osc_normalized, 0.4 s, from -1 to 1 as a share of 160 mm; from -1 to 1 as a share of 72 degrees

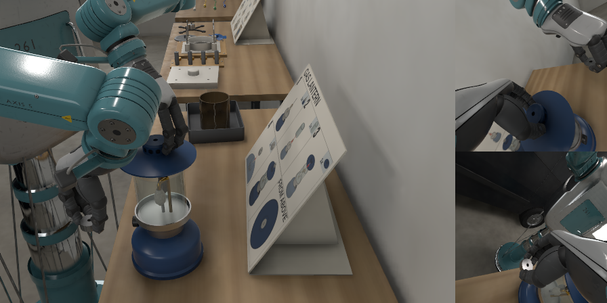R 465 -296 217, 0 -1 -100, -95 30 0, 19, tips 15 29 124, 24 63 125, 6 62 125. L 466 -118 253, 0 0 -100, -99 17 0, 38, tips 15 -18 124, 21 -72 126, 4 -70 125. Base. Camera 858 -667 608, -37 79 -49, 91 42 -2

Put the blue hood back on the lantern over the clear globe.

[0.000, 0.000, 0.000, 0.000, 0.000, 0.000, 0.91, 0.000, 0.000, 0.000, 0.000, 0.000, 0.000, 0.000, 0.000, 0.000, 0.002, 0.000, -0.058, 0.000, 0.000, 0.000, 0.52, 0.000, 0.000, 0.000, 0.000, 0.000, 0.000, 0.000, 0.000, 0.000, 0.000, 0.000, 0.000]
